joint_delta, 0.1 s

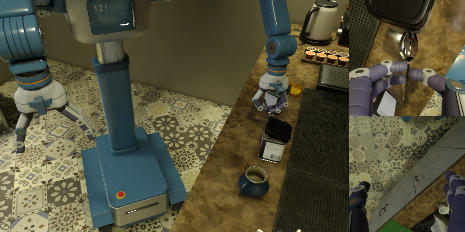R joints 133 0 64 0 -67 -90, 659 -225 1104, 0 0 -100, 0 100 0, 126, tips 0 -75 146, 12 74 147, -12 74 147. L joints 132 44 93 -41 -32 66, 537 446 907, 13 -6 -99, -38 -92 0, 2, tips 0 11 129, 12 -7 131, -12 -9 131. Torso joints 779. Camera 1187 -137 1547, -73 26 -63, 34 94 0

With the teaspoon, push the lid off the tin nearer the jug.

L508501503495495505498t500496498i500502499m500504498
